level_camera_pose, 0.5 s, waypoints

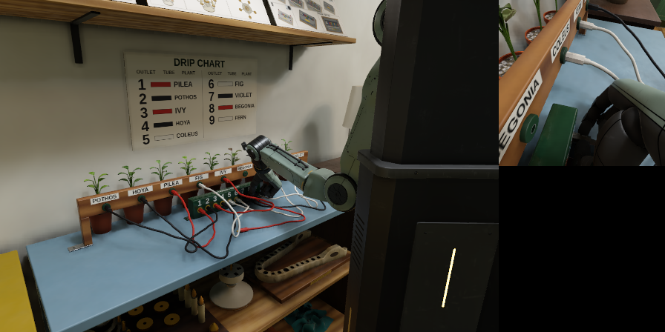R 38 460 1156, -41 89 22, 82 25 51, 0, tips 20 42 129, 25 67 132, 8 54 76, -13 52 68. Base. Camera 1263, 0 28 96, 100 -1 0
R509615539459589522582525551000t500500500i500500500m500500500r500500500 B500500500

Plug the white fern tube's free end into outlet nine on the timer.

R509615539459589523582524551014t503491499i498512498m499499513r500497516
